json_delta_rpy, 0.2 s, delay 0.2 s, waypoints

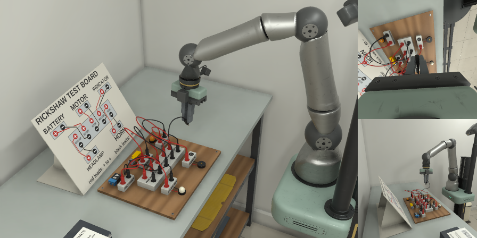R 463 139 194, 2 10 -99, -99 14 0, 10. Camera -100 1265 1048, 39 -73 -56, -89 -46 -2

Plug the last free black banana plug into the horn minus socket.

{"arm": {"position": {"x": -12.8, "y": -18.3, "z": -50.7}, "rotation": {"roll": 16.6, "pitch": -2.1, "yaw": -4.1}, "grip": 0.00}}
